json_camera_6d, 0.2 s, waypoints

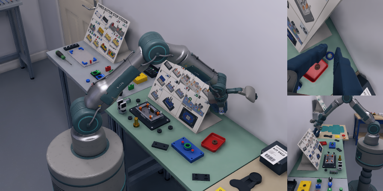R 401 68 1965, 27 50 82, 96 -6 -29, 23. Base. Camera 2218, -2 -81 -58
{"arm": {"position": [0.401, 0.068, 1.965], "rotation": [0.095, -0.866, 0.490, 0.957, -0.057, -0.285], "gripper": 0.023}, "base": [0.000, 0.000, 0.000]}

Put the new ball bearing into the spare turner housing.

{"arm": {"position": [0.361, 0.051, 1.945], "rotation": [-0.115, -0.867, 0.485, 0.979, -0.182, -0.094], "gripper": 0.000}, "base": [0.000, 0.000, 0.000]}
